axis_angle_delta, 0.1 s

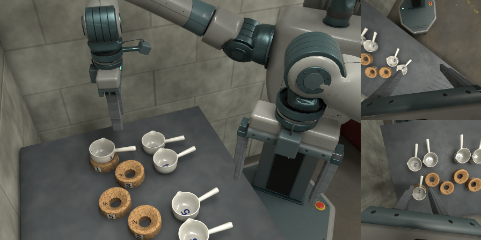R 475 -451 169, 0 1 -100, 87 49 1, 50. L 573 -36 234, 0 0 -100, 0 100 0, 128. Camera 983 -45 721, -68 -31 -66, -41 91 0

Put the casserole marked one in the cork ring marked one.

right position: 0.0 0.0 0.8; rotation: -0.64 0.70 0.33 0.1
left position: 0.0 0.0 0.0; rotation: -0.64 -0.76 -0.09 0.1
